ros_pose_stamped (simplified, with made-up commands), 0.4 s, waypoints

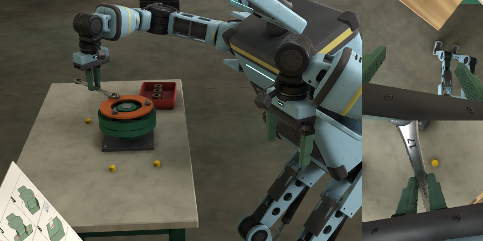R 551 -412 134, -1 0 -100, 94 34 -1, 17. L 362 393 250, 0 0 -100, 0 -100 0, 110. Base. Camera 993 1224 817, -38 -82 -44, -90 43 -2
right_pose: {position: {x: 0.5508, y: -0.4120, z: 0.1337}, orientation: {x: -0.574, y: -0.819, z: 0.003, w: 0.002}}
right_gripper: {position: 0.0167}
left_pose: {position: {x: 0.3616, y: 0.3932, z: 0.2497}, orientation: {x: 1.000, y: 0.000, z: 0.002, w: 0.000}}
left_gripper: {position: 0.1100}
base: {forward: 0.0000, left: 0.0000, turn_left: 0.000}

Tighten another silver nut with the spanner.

right_pose: {position: {x: 0.5421, y: -0.4039, z: 0.1324}, orientation: {x: -0.580, y: -0.815, z: 0.003, w: 0.001}}
right_gripper: {position: 0.0000}
left_pose: {position: {x: 0.3614, y: 0.3926, z: 0.2497}, orientation: {x: 1.000, y: 0.000, z: 0.001, w: 0.000}}
base: {forward: -0.0002, left: 0.0000, turn_left: -0.001}
